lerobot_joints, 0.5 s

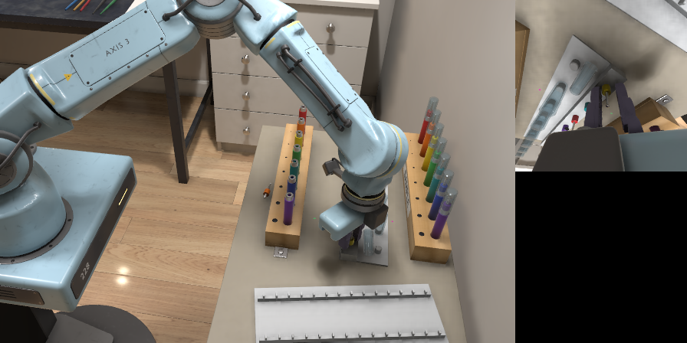R joints -37 62 -51 89 37 67 -7, 631 79 34, -1 0 -100, -67 -74 1, 19. Torso joints 507. Camera 546 -500 684, -11 74 -67, 99 15 1
{"j1.pos": -36.9, "j2.pos": 62.1, "j3.pos": -50.8, "j4.pos": 88.9, "j5.pos": 36.5, "j6.pos": 66.6, "j7.pos": -6.7, "grip.pos": 27, "t1.pos": 506.5}

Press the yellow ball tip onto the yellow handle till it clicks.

{"j1.pos": -37.1, "j2.pos": 62.1, "j3.pos": -51.0, "j4.pos": 89.3, "j5.pos": 36.9, "j6.pos": 66.6, "j7.pos": -7.1, "grip.pos": 1, "t1.pos": 506.0}
